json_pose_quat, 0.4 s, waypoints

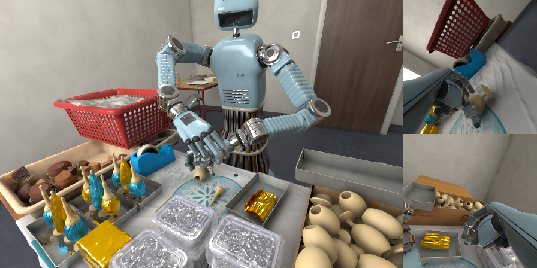R 664 195 170, -24 27 -93, 53 84 11, 0, tips 16 81 124, 25 89 126, 6 88 125, -9 63 61, -21 62 54. L 579 75 40, 31 -6 -95, -23 96 -14, 63, tips 16 -49 128, 26 -129 128, 7 -129 127, -10 -63 71, -21 -60 62. Camera 1068 436 444, -75 -54 -39, -56 83 -7
{"right": {"position": [0.664, 0.195, 0.170], "rotation": [0.152, -0.263, -0.948, -0.098], "gripper": 0.000, "thumb": [0.016, 0.081, 0.124], "index": [0.025, 0.089, 0.126], "middle": [0.006, 0.088, 0.125], "ring": [-0.009, 0.063, 0.061], "little": [-0.021, 0.062, 0.054]}, "left": {"position": [0.579, 0.075, 0.040], "rotation": [0.151, -0.127, 0.979, -0.052], "gripper": 0.063, "thumb": [0.016, -0.049, 0.128], "index": [0.026, -0.129, 0.128], "middle": [0.007, -0.129, 0.127], "ring": [-0.010, -0.063, 0.071], "little": [-0.021, -0.060, 0.062]}}

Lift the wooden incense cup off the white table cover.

{"right": {"position": [0.664, 0.195, 0.171], "thumb": [0.016, 0.076, 0.124], "index": [0.025, 0.091, 0.126], "middle": [0.006, 0.091, 0.126], "ring": [-0.010, 0.064, 0.057], "little": [-0.021, 0.063, 0.050]}, "left": {"position": [0.581, 0.074, 0.023], "rotation": [0.153, -0.127, 0.979, -0.051], "little": [-0.020, -0.061, 0.062]}}
